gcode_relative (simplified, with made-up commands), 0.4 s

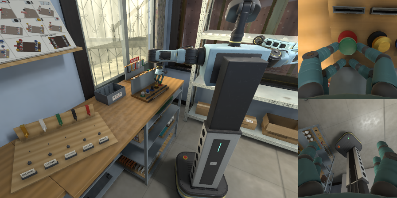R 348 -300 271, 0 0 -100, -68 -73 0, 112, tips 19 -66 131, 19 66 131, -19 66 131, -19 -66 131. L 488 434 66, 0 0 -100, -86 52 0, 28, tips 18 23 131, 19 -22 131, -19 -10 127, -19 11 127. Base. Camera -873 420 676, 85 7 -52, 9 -100 0

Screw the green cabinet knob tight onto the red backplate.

T2 G91 G1 X6.2 Y-7.1 Z-0.3 A0.0 B0.0 C-30.8 S12.5
T2 M100 (thumb) 0.9 -1.1 -0.5
T2 M100 (index) 0.0 2.2 -1.6
T2 M100 (middle) 0.0 0.5 0.6
T2 M100 (ring) 0.0 0.6 0.6
